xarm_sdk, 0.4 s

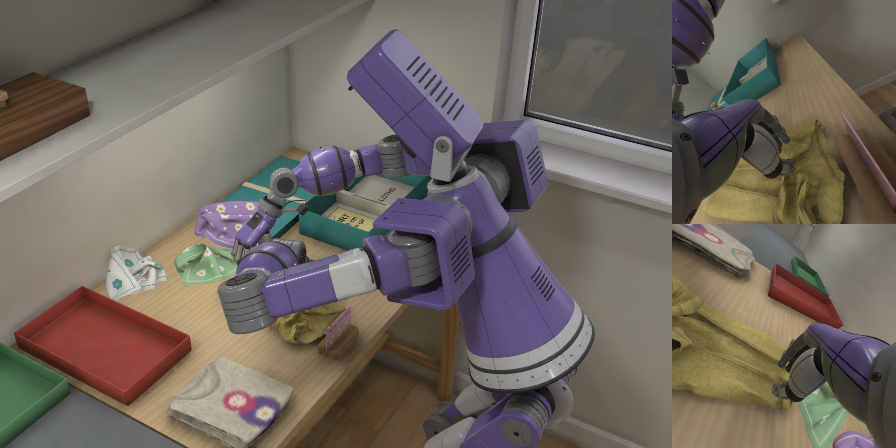R 593 0 56, 0 0 -100, 34 94 0, 26, tips 15 26 124, 21 67 125, 4 67 125, -13 68 122. L 389 48 66, 1 0 -100, -19 98 0, 26, tips 15 -26 124, 21 -67 125, 4 -68 125, -13 -68 121. Base. Camera -459 1295 1281, 44 -70 -55, -85 -53 0
right.set_servo_cartesian([593.1, -0.5, 56.3, 179.9, 0.1, 160.4])
right.set_gripper_position(228)
right.move_thumb(14.7, 26.4, 124.5)
right.move_index(20.9, 66.9, 125.2)
right.move_middle(4.2, 67.3, 125.4)
right.move_ring(-12.5, 67.9, 121.7)
left.set_servo_cartesian([388.6, 47.5, 65.7, -179.9, 0.3, -169.0])
left.set_gripper_position(233)
left.move_thumb(15.0, -26.1, 124.2)
left.move_index(20.7, -67.3, 125.2)
left.move_middle(4.0, -67.7, 125.2)
left.move_ring(-12.6, -68.1, 121.4)
base.move(0.0, 0.0, 0.0)

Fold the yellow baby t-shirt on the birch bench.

right.set_servo_cartesian([579.9, -41.9, 49.6, 179.9, -0.1, 166.6])
right.set_gripper_position(229)
right.move_thumb(14.6, 26.3, 124.5)
right.move_index(20.9, 67.0, 125.2)
right.move_middle(4.2, 67.0, 125.6)
right.move_ring(-12.5, 68.0, 121.7)
left.set_servo_cartesian([386.2, 65.7, 69.8, -180.0, 0.3, -155.1])
left.set_gripper_position(235)
left.move_thumb(15.0, -25.6, 124.0)
left.move_index(20.7, -68.0, 124.8)
left.move_middle(4.0, -67.5, 125.1)
left.move_ring(-12.4, -67.8, 121.7)
base.move(0.1, 0.0, 0.0)
